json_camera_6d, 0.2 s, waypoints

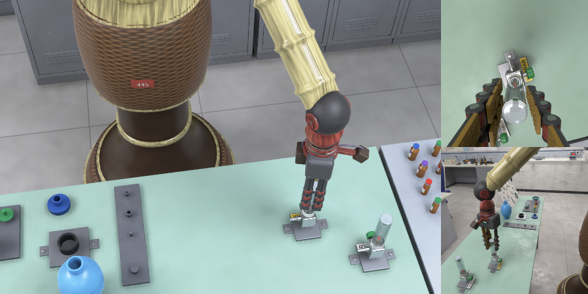R 196 102 1515, -1 60 80, 11 -80 60, 33. Camera 2202, 0 -59 -81
{"arm": {"position": [0.196, 0.102, 1.515], "rotation": [-0.994, -0.094, 0.063, 0.113, -0.796, 0.595], "gripper": 0.033}}

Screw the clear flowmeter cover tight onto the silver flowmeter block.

{"arm": {"position": [0.196, 0.103, 1.515], "rotation": [-0.930, 0.293, -0.220, -0.367, -0.747, 0.555], "gripper": 0.033}}
